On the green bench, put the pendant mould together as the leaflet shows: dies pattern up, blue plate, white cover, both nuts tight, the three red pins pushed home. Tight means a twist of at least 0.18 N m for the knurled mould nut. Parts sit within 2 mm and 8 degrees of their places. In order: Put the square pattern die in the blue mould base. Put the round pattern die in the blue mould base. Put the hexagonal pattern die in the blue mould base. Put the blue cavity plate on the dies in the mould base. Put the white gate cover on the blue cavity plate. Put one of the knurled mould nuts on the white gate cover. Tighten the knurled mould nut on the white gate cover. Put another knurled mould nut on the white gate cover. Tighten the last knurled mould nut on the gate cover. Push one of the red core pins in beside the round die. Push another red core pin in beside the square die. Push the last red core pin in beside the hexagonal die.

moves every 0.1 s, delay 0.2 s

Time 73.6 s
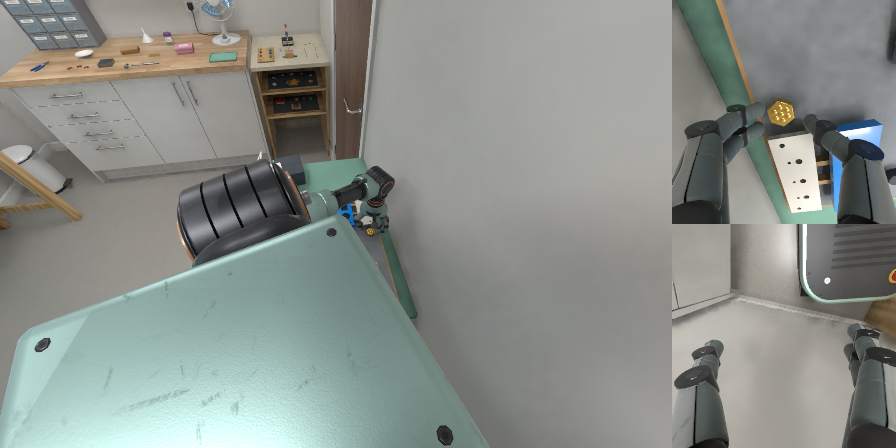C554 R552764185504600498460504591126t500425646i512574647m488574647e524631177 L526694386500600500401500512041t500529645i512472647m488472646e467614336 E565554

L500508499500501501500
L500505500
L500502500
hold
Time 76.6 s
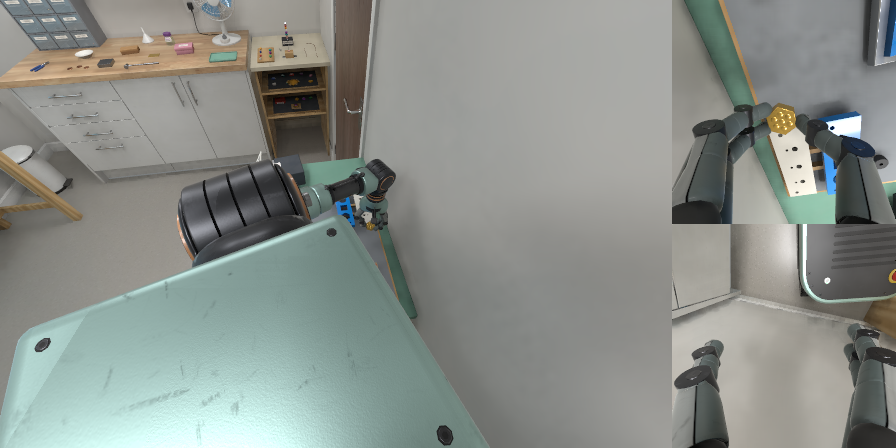C554 R552764185504600498460504591126t500425646i512574647m488574647e523631177 L524684383500600501401500514024t500520645i512480646m488480646e459611338 E565554

L465498452
L466499453t500483493i500512496m500516494
L467500454
L467500455
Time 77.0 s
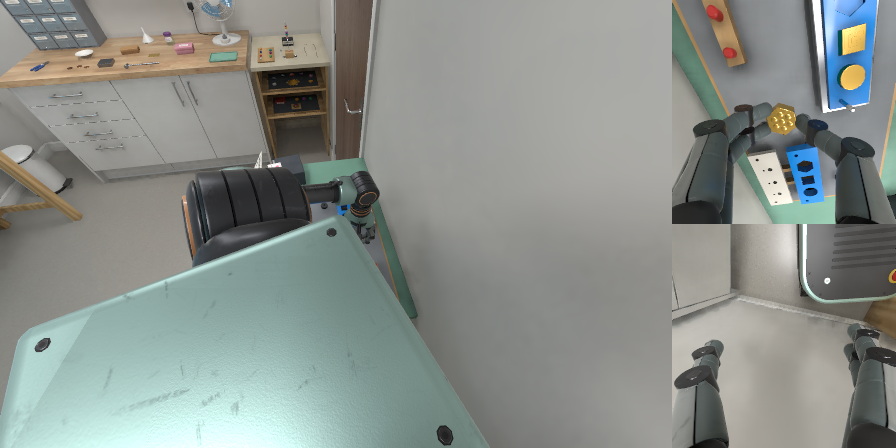C554 R553764185504600498460504591126t500425646i512574647m488574647e524631177 L510681365500600501401500514023t500520645i512480646m488480646e438602338 E565554

L470502458
L475506465
L482512475
L489517485
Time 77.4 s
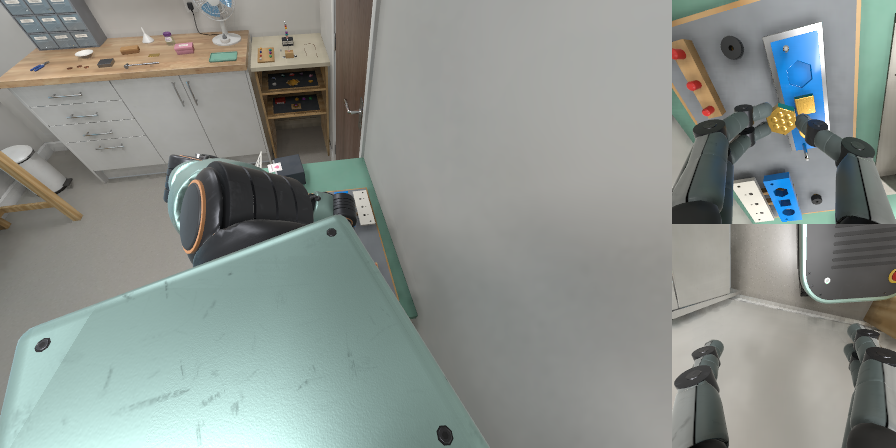C554 R553764185504600498460504591126t500425646i512574647m488574647e524631177 L497682347500600500401500514023t500520645i512480646m488480646e426589339 E565554

L495516493
L498512497500501500500
L500508499
L501504499
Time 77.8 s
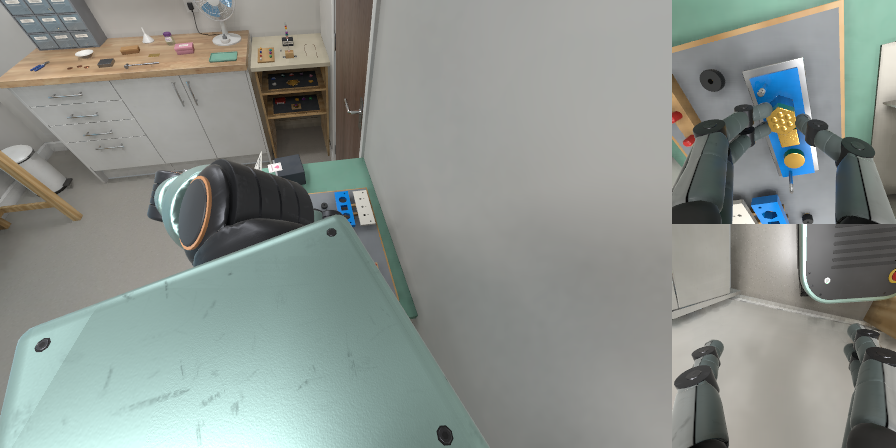C554 R553764186504600498460504591126t500425646i512574647m488574647e524631177 L492688340500600500401500514023t500520645i512480646m488480646e422593331 E565554

hold
hold
hold
L499500499
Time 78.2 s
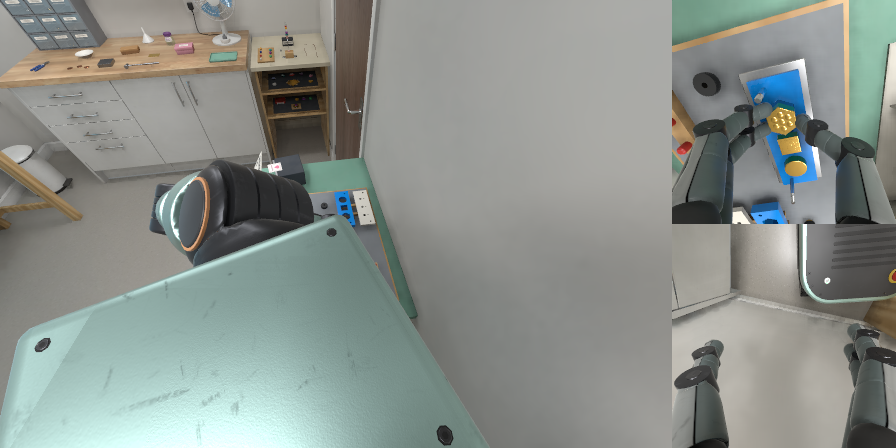C554 R553764186504600498460504591126t500425646i512574647m488574647e524631177 L492690340500600500401500515023t500520645i512480646m488480646e422597328 E565554

L500501499
L500502499
L500502499
L500501499
hold
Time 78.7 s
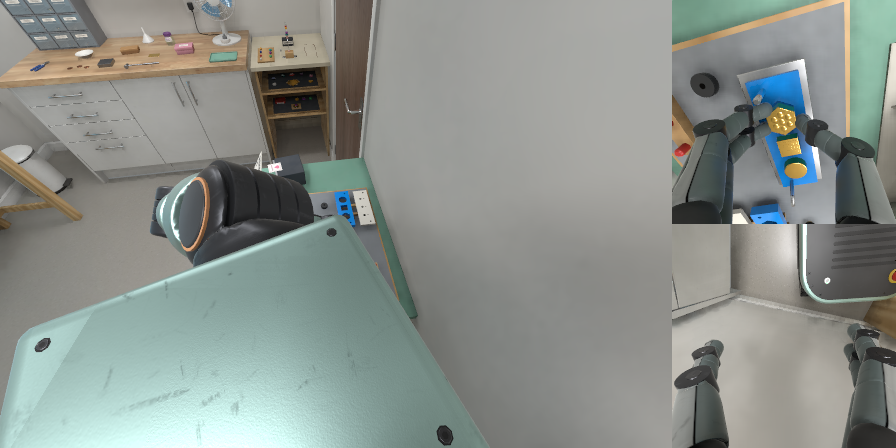C554 R553764186504600498460504591126t500425646i512574647m488574647e524631177 L491691340500600500401500515023t500520645i512480646m488480646e422597327 E565554

L500500499
hold
hold
hold
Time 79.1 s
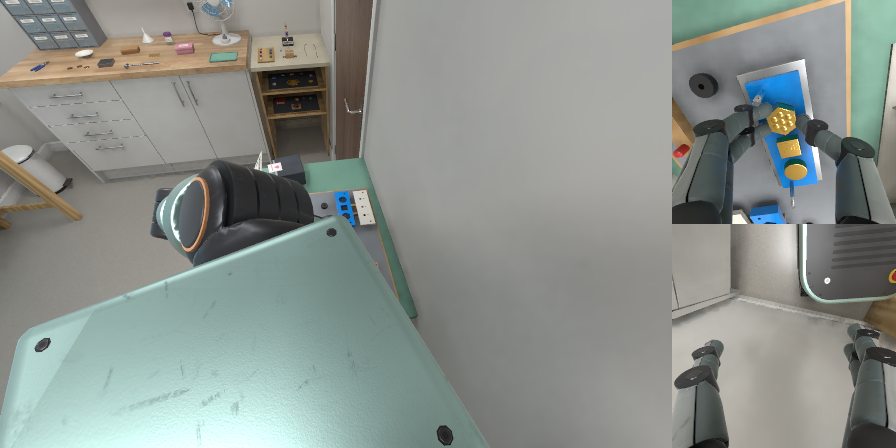C554 R553764186504600498460504591126t500425646i512574647m488574647e524631177 L492692340500600500401500515023t500520645i512480646m488480646e422598326 E565554

L501499499
L501500499
L501501499500500499500
hold
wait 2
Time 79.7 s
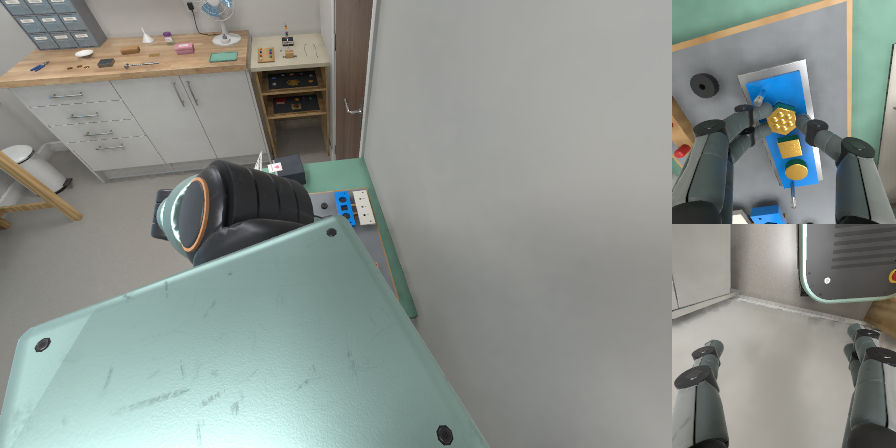C554 R553764186504600498460504591126t500425646i512574647m488574647e524631177 L492692340500600500401500515023t500520645i512480646m488480646e422598326 E565554

L500499500
hold
hold
hold
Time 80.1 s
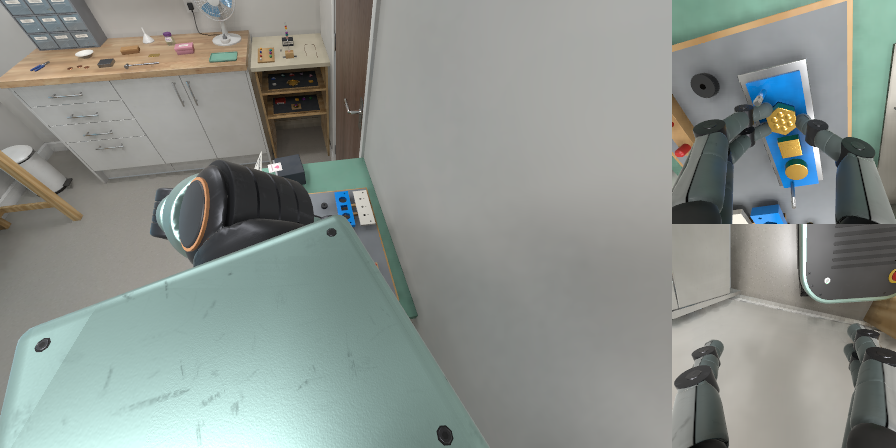C554 R553764186504600498460504591126t500425646i512574647m488574647e524631177 L492692340501600500401501515023t500520645i512480646m488480646e422598327 E565554

Lt500484494i500511496m500515495
Lt500493498i500505499m500507498
Lt500501500i500499500m500499500
L500500499t500502500i500498500m500498500
Lt500503500i500497500m500497500
Lt500504500i500496500m500496500
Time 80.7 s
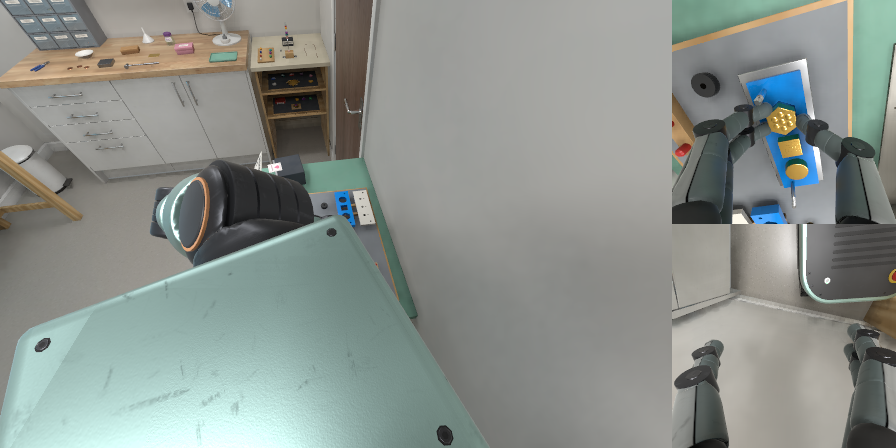C554 R553764186504600498460504591126t500425646i512574647m488574647e524631177 L492692340501600500401501515025t500521645i512479646m488479646e422598327 E565554

hold
Lt500503500m500497500
Li500498500
Lt500502500m500498500
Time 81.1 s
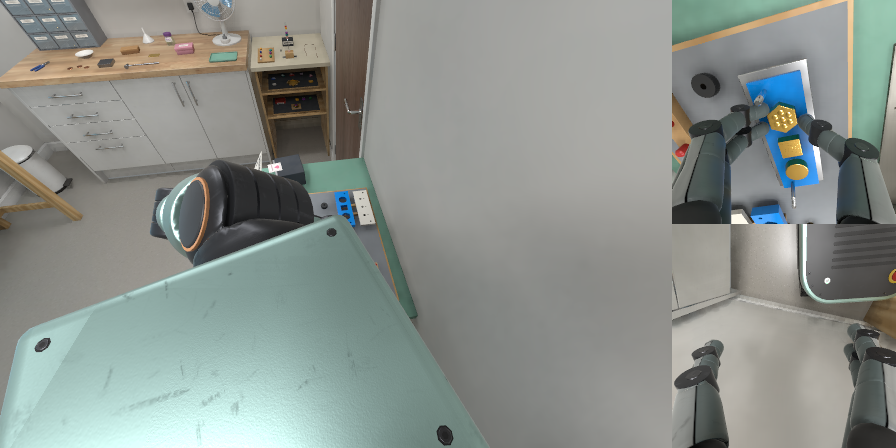C554 R553764186504600498460504591126t500425646i512574647m488574647e524631177 L492692340501600500401501515031t500524645i512476646m488476646e422598327 E565554

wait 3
L500493499t500508500i500492500m500492500
L500485502t500518501i500483500m500483500
L502478515500499500500t500514500i500486500m500486500
L505475529500498500500t500508500i500492500m500492500
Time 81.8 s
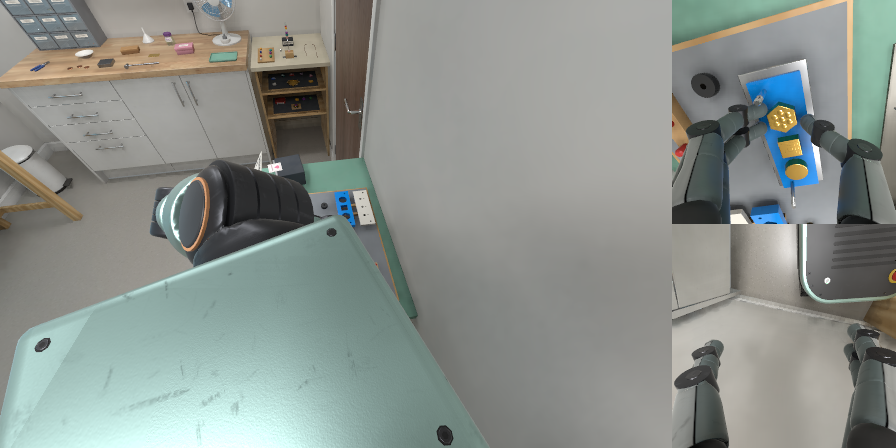C554 R553764186504600498460504591126t500425646i512574647m488574647e524631177 L492691340501600500401501515037t500527645i512474646m488473646e421597328 E565554

L507480542500497501500t500501500m500499500
L508491549500495501500
L509497554500493500500
L508499553500492500500
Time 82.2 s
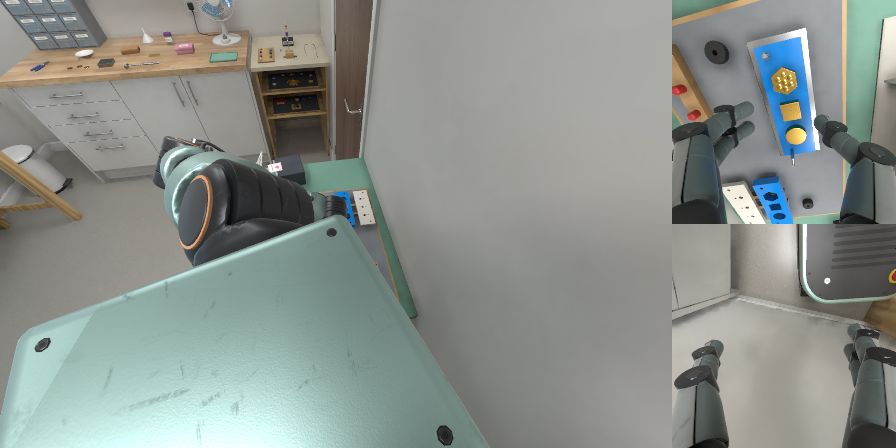C554 R553764186504600498460504591126t500425646i512574647m488574647e524631177 L493682350500600500401500512063t500541645i512461646m488460646e426582345 E565554

L508499554500492500500
L508499553501491500500
L508499554501491500500
L508500554501492500500
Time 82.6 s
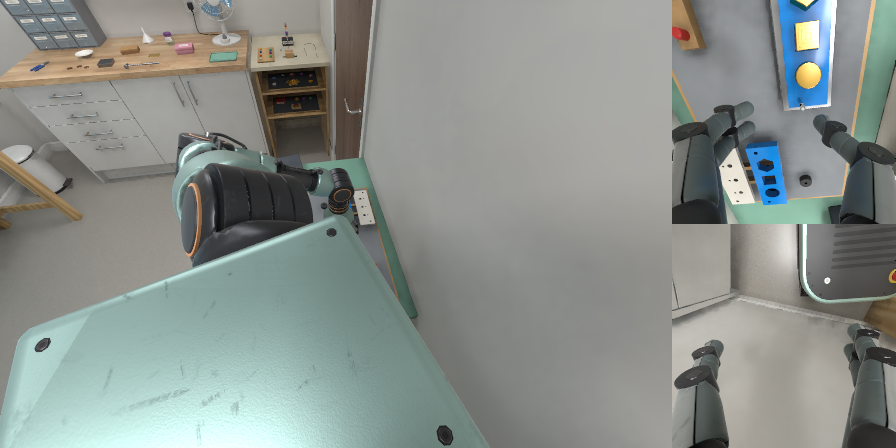C554 R553763185504600498460504591126t500425646i512574647m488574647e524631177 L497682373500600499400500501062t500540645i512461646m488461646e433585348 E565554

L508500554501493500500
L508501553501495500500
L507506546501497500500
L506514534
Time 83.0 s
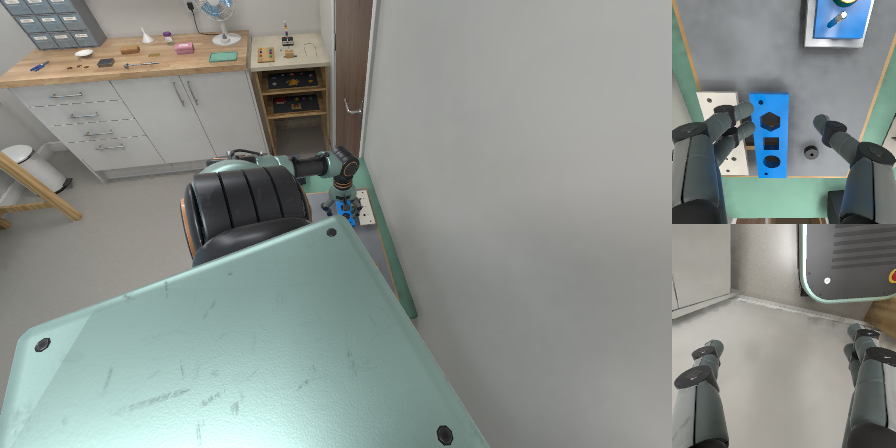C554 R553763185504600498460504591126t500425646i512574647m488574647e524631177 L501682396500600499401500489062t500540645i512461646m488461646e445596347 E565554

L503518519
L501516507
L498511501
L498505499
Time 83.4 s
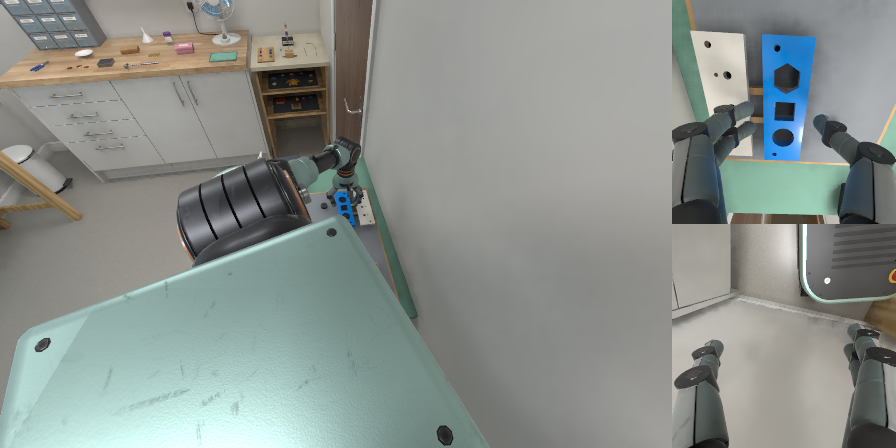C554 R552763185504600498460504591126t500425646i512574647m488574647e524631176 L503687411501600498401500486062t500540645i512461646m488461646e463602348 E565554

hold
hold
hold
L500503499
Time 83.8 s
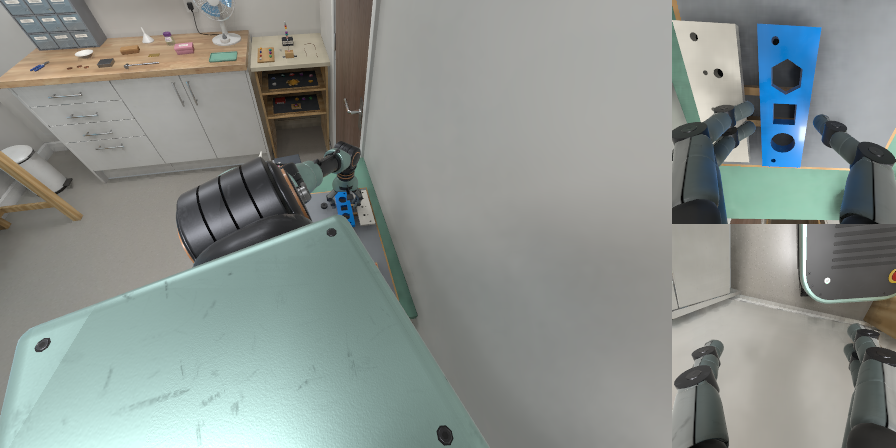C554 R552764185504600498460504591126t500425646i512574647m488574647e524631177 L503691412500600499401500487062t500540645i512461646m488461646e466603348 E565554

L500507499
L499508498
L499507498500500501500
L499504499
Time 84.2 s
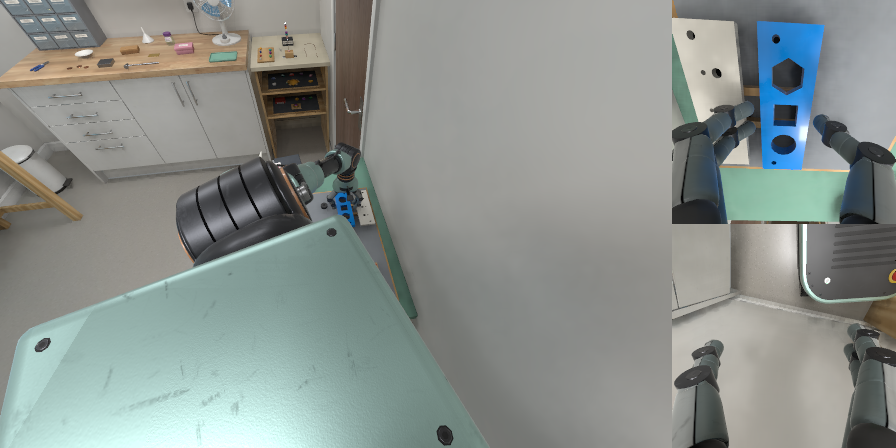C554 R552764185504600498460504591126t500425646i512574647m488574647e524631177 L503692412500600500401500487062t500540645i512461646m488461646e468604347 E565554

L500501499501500500500
hold
hold
hold
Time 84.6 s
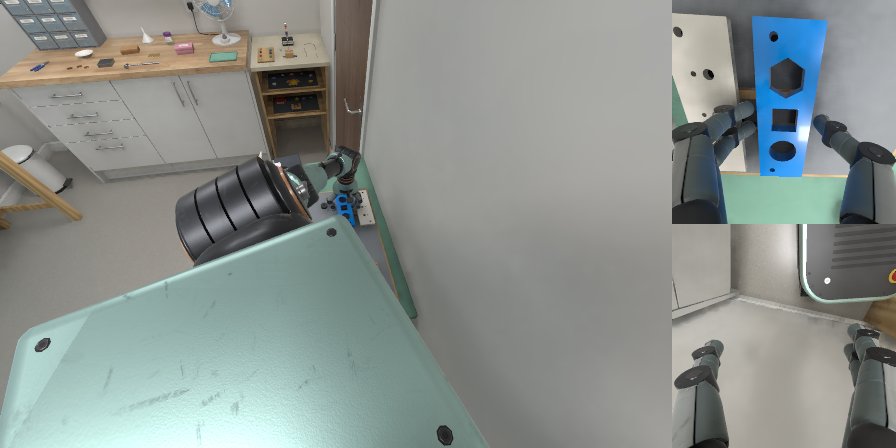C554 R552764185504600498460504591126t500425646i512574647m488574647e524631177 L503695412499600500401499487062t500540645i512461646m488461646e470604347 E565554

Lt500495500i500505500m500505500
hold
Lt500495500
Lt500495500i500505500m500505500
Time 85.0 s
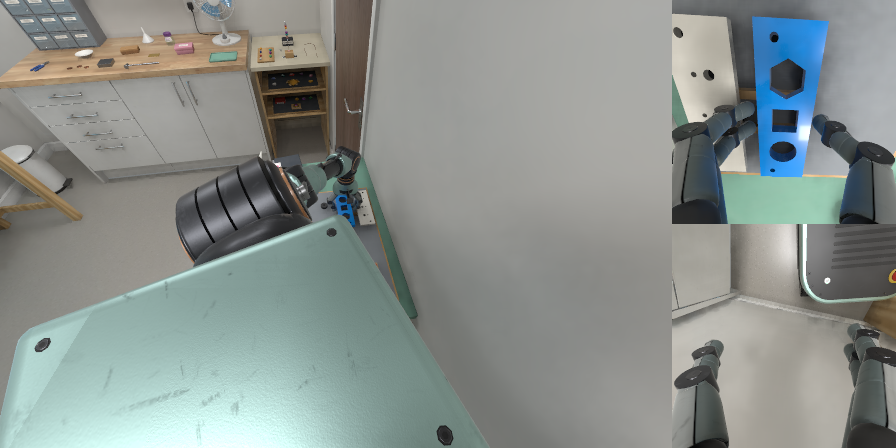C554 R552764185504600498460504591126t500425646i512574647m488574647e524631177 L503695412500600500401500487059t500538645i512462646m488463646e470604347 E565554

Lt500501500
Lt500494499
Lt500482496i500512498m500512498
Lt500470491i500519495m500520495
Lt500471491i500521495m500521495
Lt500473492m500522495
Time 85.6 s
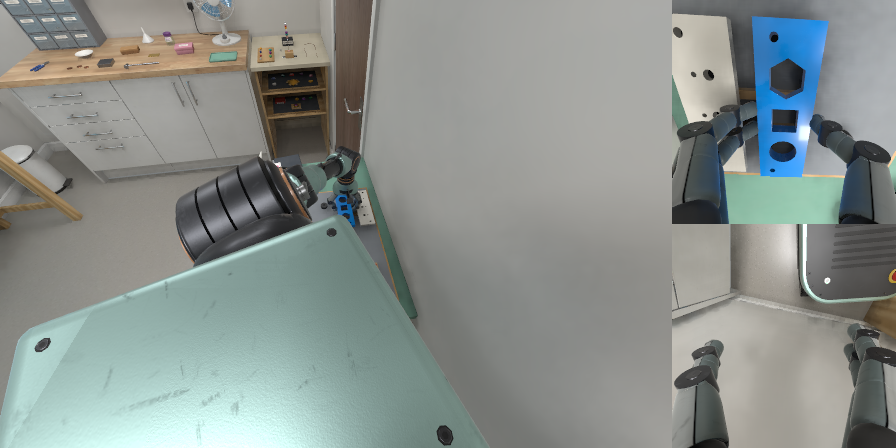C554 R552764185504600498460504591126t500425646i512574647m488574647e524631177 L503695412500600500401500487051t500535645i512466646m488466646e470604347 E565554

Lt500476493i500520496m500520496
Lt500478494i500518496m500519496
L500494499t500479494m500518496
L499487499t500480495i500517497m500517497
L498477496i500516497
L496467487m500516497
L495464477t500481496
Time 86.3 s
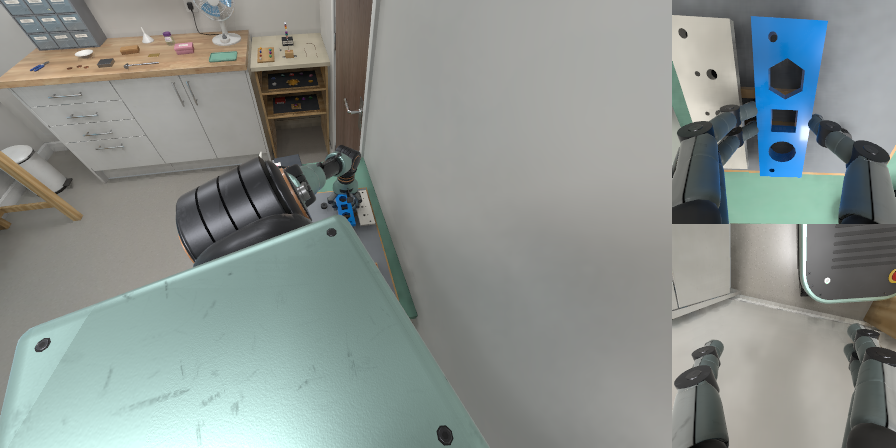C554 R552764185504600498460504591126t500425646i512574647m488574647e524631176 L503693412500600500401500487050t500534645i512466646m488467646e467604347 E565554

L492475462
L490489450i500515497
L489496445t500481495m500515497
L490498445t500482495
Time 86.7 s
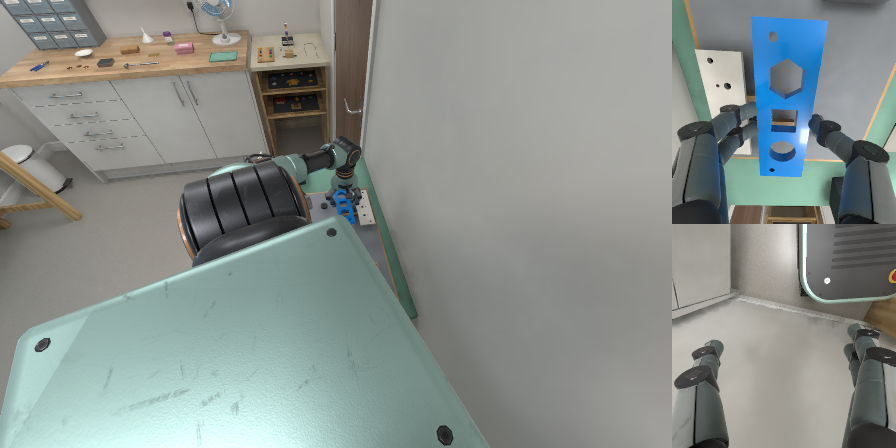C554 R552763185504600498460504591126t500425646i512574647m488574647e524631176 L501681403499600501401500487051t500534645i512466646m488467647e449597348 E565554

L490499445i500514497
L490499447
L490498447
L490498450
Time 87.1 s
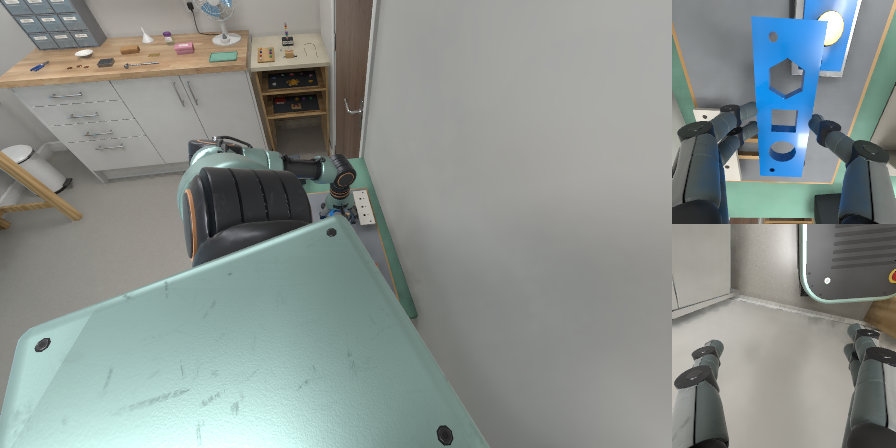C554 R553764185504600498460504591126t500425646i512574647m488574647e524631177 L497681381499600501401500487051t500534645i512466646m488467647e435585349 E565554

L491498456
L493499462
L495499470499500500500
L496499477
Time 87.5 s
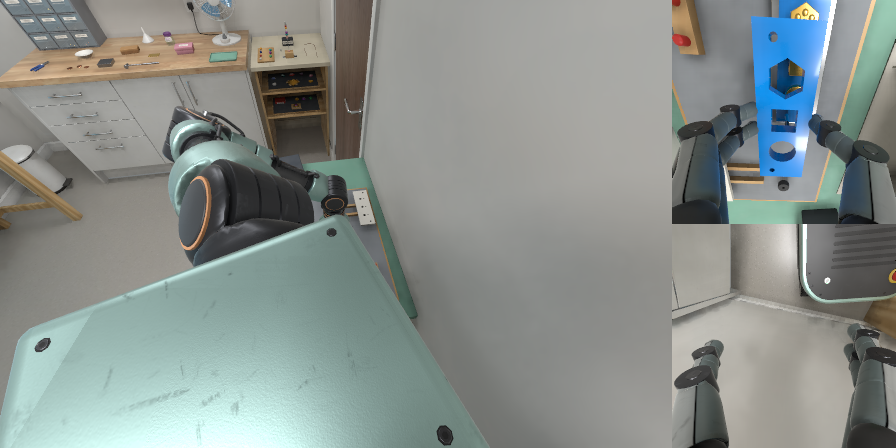C554 R553764185504600498460504591126t500425646i512574647m488574647e524631177 L493681361500600501401500487051t500534645i512466646m488467647e431573352 E565554

L496500484
L498501490
L499500495
L500499497
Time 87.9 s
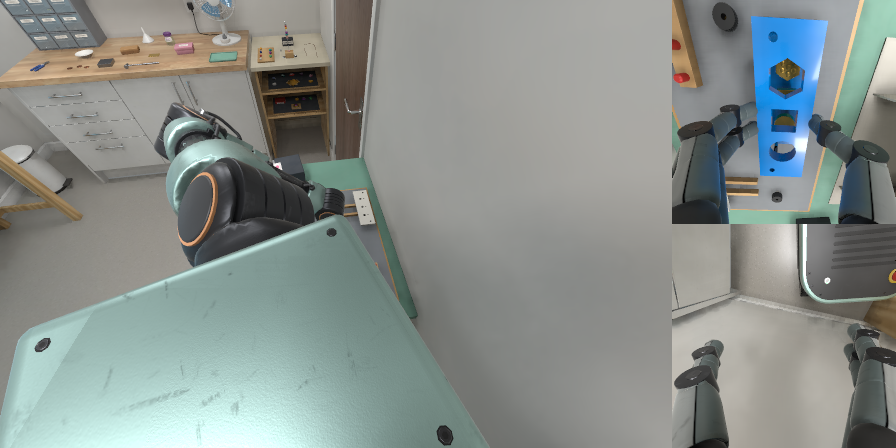C554 R553764185504600498460504591126t500425646i512574647m488574647e524631177 L491681351500600500401500487051t500534645i512466646m488467647e429573350 E565554

hold
hold
L500499499
hold
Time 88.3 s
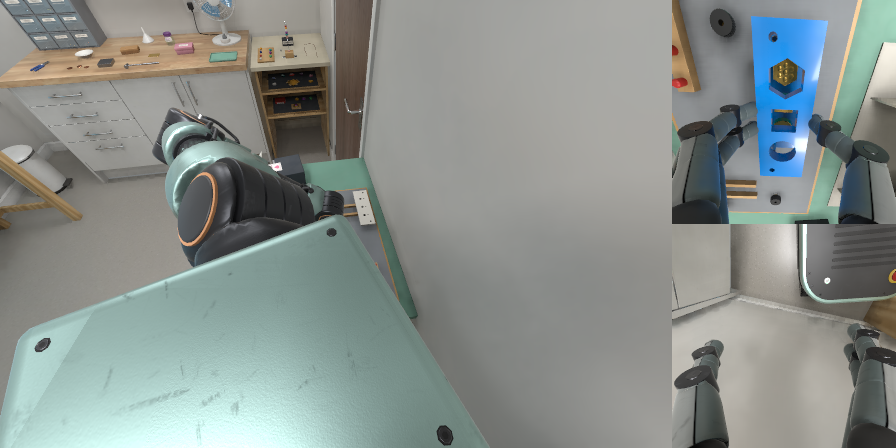C554 R553764185504600498460504591126t500425646i512574647m488574647e524631177 L491681350500600500401500487051t500534645i512466646m488467647e428574349 E565554

L500500499
L500501498500500499500
L500502498
L500503498501500499500
L500503499
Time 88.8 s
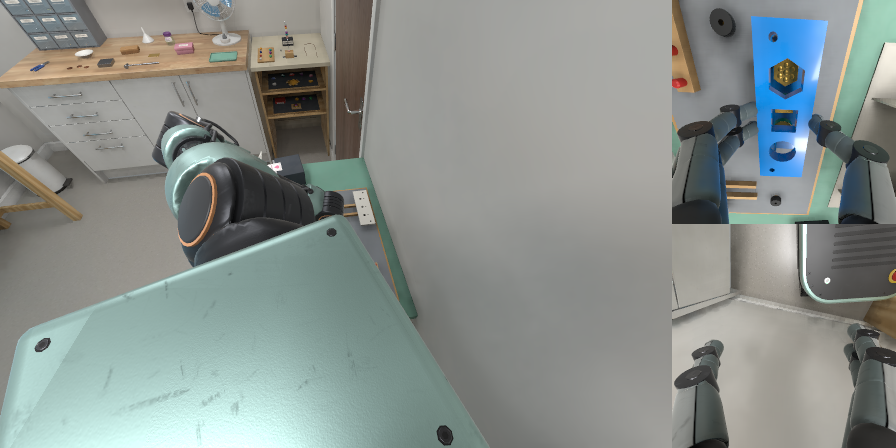C554 R553764185504600498460504591126t500425646i512574647m488574647e524631177 L491682350500600500401500487051t500534645i512466646m488467647e428575348 E565554

L500503499
L500504498
L500505498
L500504499
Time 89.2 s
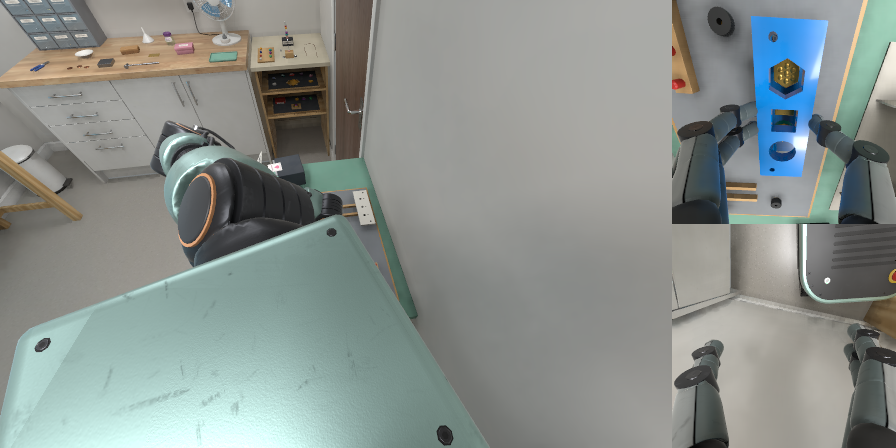C554 R553764185504600498460504591126t500425646i512574647m488574647e524631177 L491684350501600500401501487051t500534645i512466646m488467647e426579346 E565554

L500504499
L500504499
L500504499
L500504499
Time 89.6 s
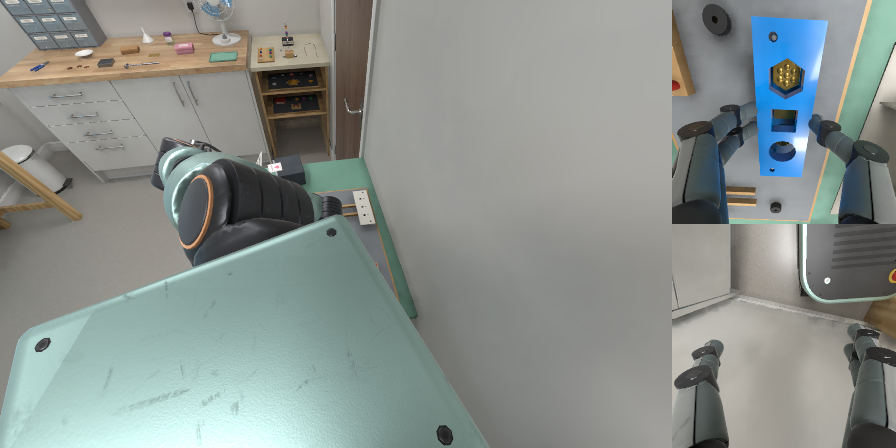C554 R553764185504600498460504591126t500425646i512574647m488574647e524631177 L491686350501600500401501487051t500534645i512466646m488467647e425584342 E565554

L500504499
L500504499
L500504499
L500504499
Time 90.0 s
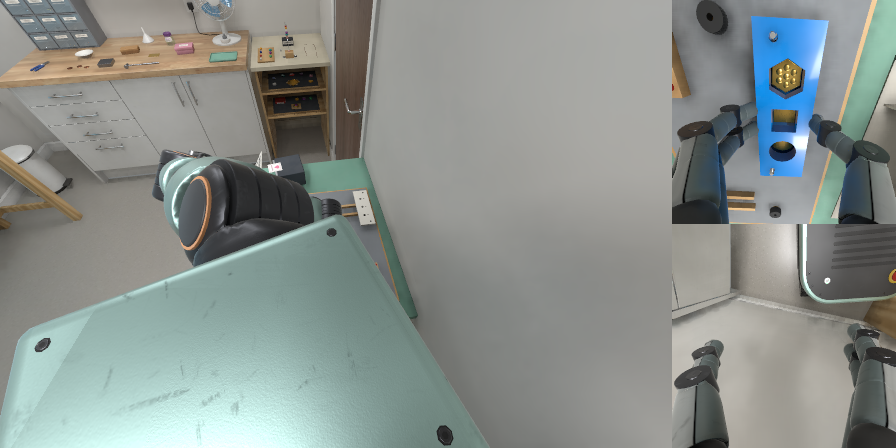C554 R553764185504600498460504591126t500425646i512574647m488574647e524631177 L491688350501600500401501487051t500534645i512467646m488467647e424587339 E565554

L500504499
L500504499
L500503499
hold
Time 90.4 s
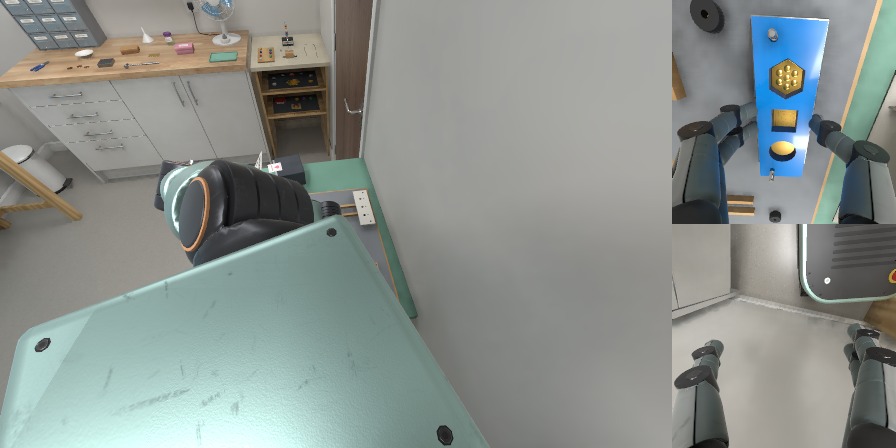C554 R553764186504600498460504591126t500425646i512574647m488574647e524631177 L491690350501600500401501487051t500534645i512467646m488467647e424591336 E565554

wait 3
L500500499
hold
hold
L500499499
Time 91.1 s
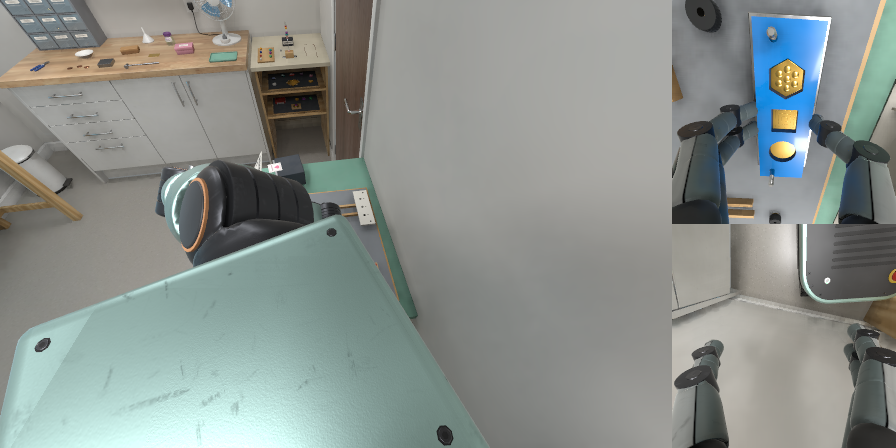C554 R553764186504600498460504591126t500425646i512574647m488574647e524631177 L491692350501600501401501487051t500534645i512467646m488467647e424593335 E565554

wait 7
Lt500484497i500512498m500513497
Lt500493499i500505499m500506499
Lt500501500i500499500m500499500
Lt500502500i500498500m500498500
Lt500503500i500497500m500497500
Lt500504500i500496500m500496500
Lt500505500i500496500m500495500
Lt500503500
Li500498500m500498500
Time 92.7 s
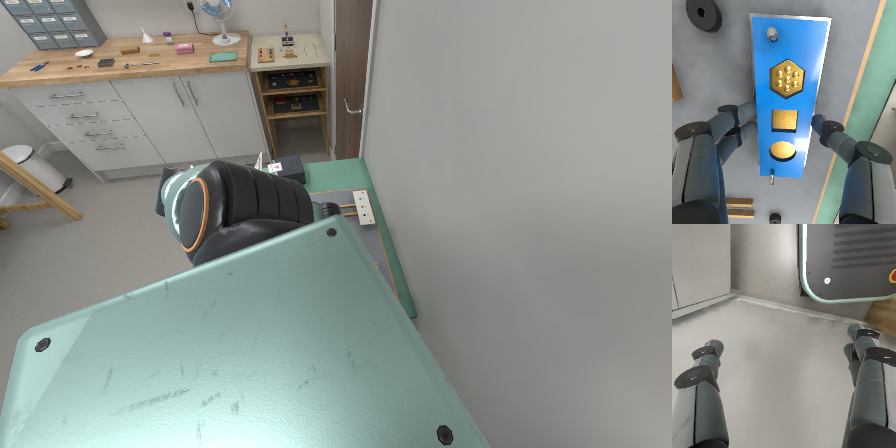C554 R553764186504600498460504591126t500425646i512574647m488574647e524631177 L491691350501600501401501487057t500538645i512464646m488464647e424592335 E565554

hold
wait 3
L500494499
L501486501
L506478512
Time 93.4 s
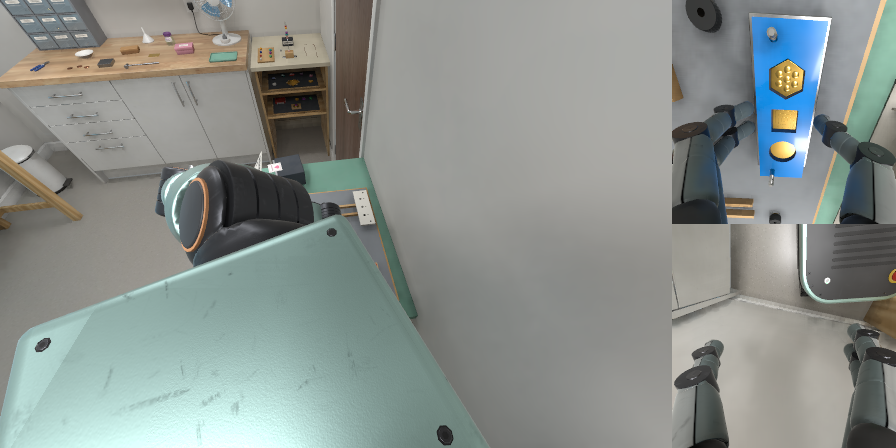C554 R553764186504600498460504591126t500425646i512574647m488574647e524631177 L491692350501600501401501487063t500541645i512461646m488460647e424592335 E565554

L513474526
L519480539501500500500
L523490548502500501500
L524498548502500501500
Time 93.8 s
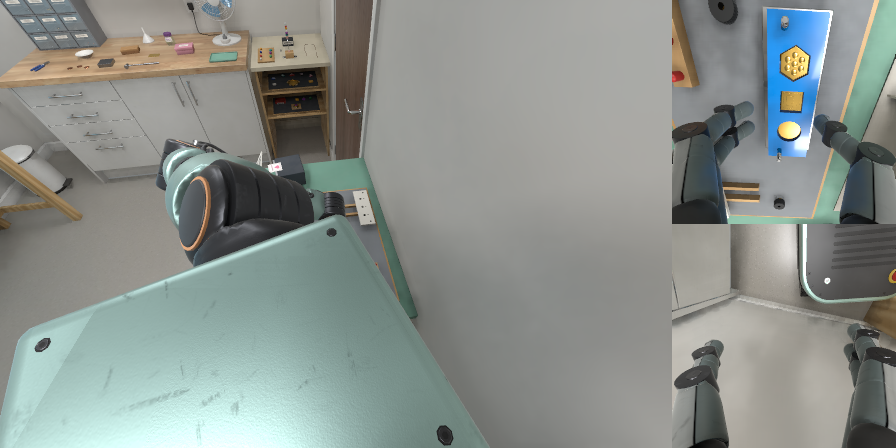C554 R553764186504600498460504591126t500425646i512574647m488574647e524631177 L494684355501600501401501487063t500541645i512461646m488460647e427583345 E565554

L524499547502500500500
L523499547503500500500
L524500548503500501500
L525500548503500501500
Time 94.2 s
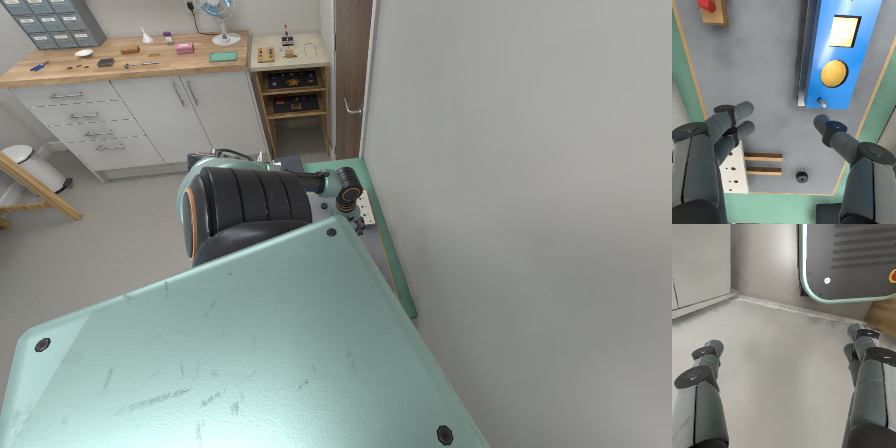C554 R553763185504600498460504591126t500425646i512574647m488574647e524631177 L503682375500600503401501487063t500541645i512461646m488460647e436593344 E565554

L525499549503500501500
L524500548504500500500
L523502548
L518510538
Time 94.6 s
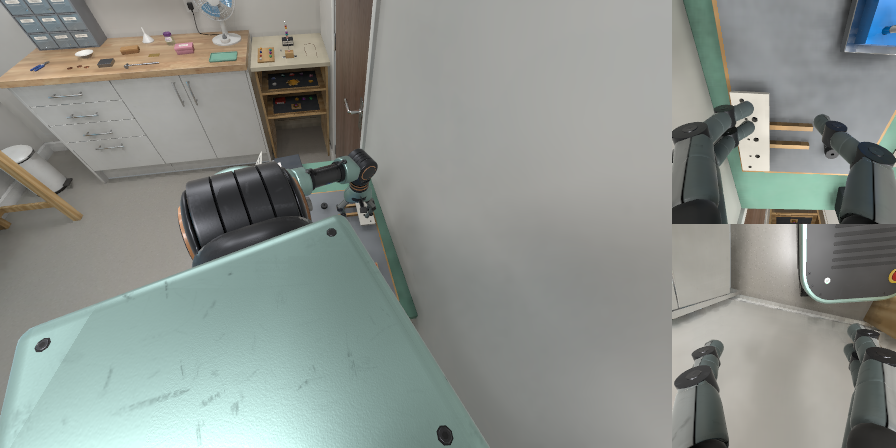C554 R552764185504600498460504591126t500425646i512574647m488574647e524631177 L513682396499600505401500486063t500541645i512461646m488460647e454604344 E565554

L513519527
L507521514502500501500
L503518505
L499512500
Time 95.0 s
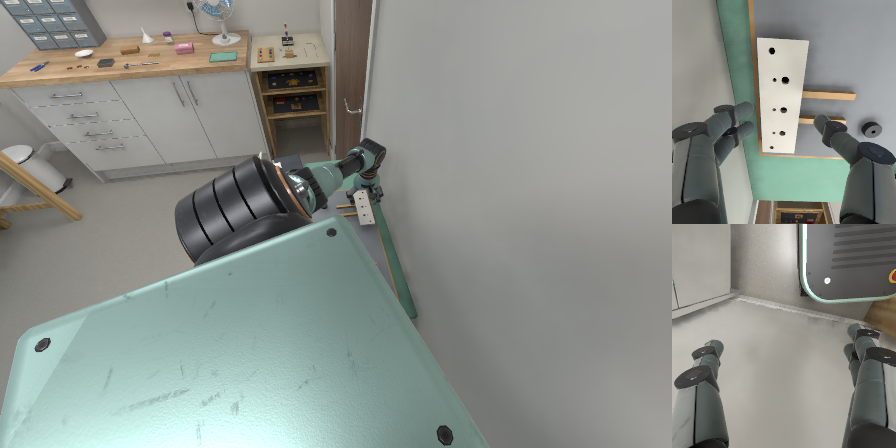C554 R552764185504600498460504591126t500425646i512574647m488574647e524631177 L521686413500600507401501486063t500541645i512461646m488460647e477605346 E565554

hold
L499501499
hold
L500499499
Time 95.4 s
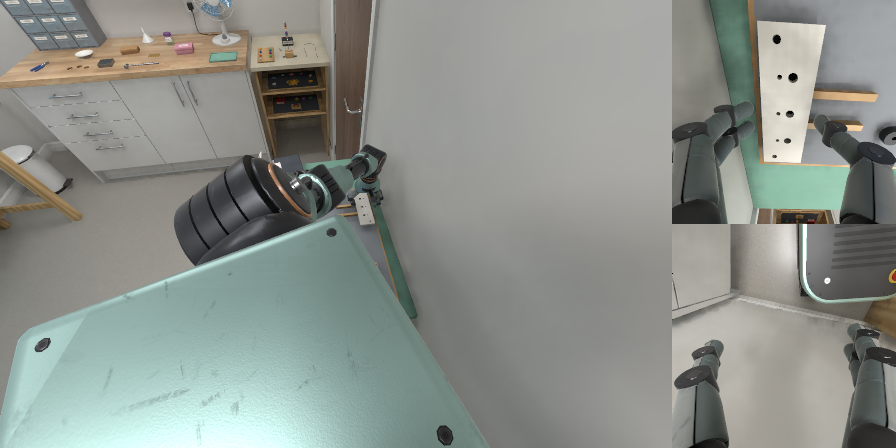C554 R552764185504600498460504591126t500425646i512574647m488574647e523631177 L522692414499600508401500486063t500541645i512461646m488460647e484604346 E565554

hold
hold
hold
hold
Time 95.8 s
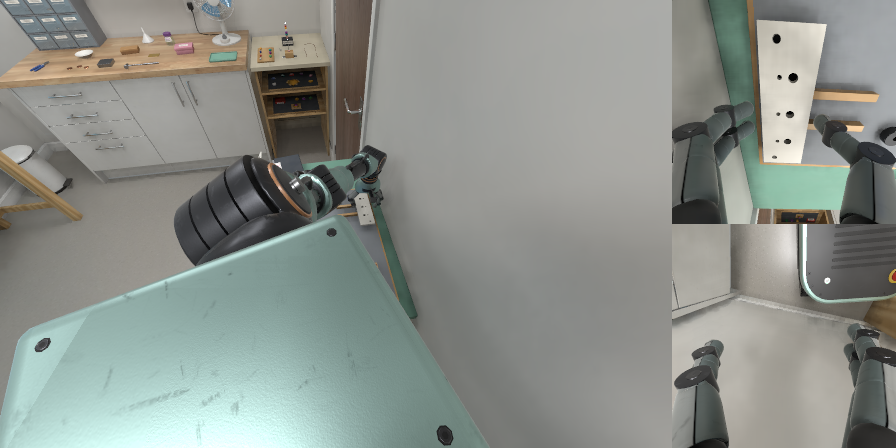C554 R552764185504600498460504591126t500425646i512574647m488574647e523631177 L522692414499600508401500486063t500541645i512461646m488460647e485604346 E565554

L498497498
hold
hold
hold
L500501499
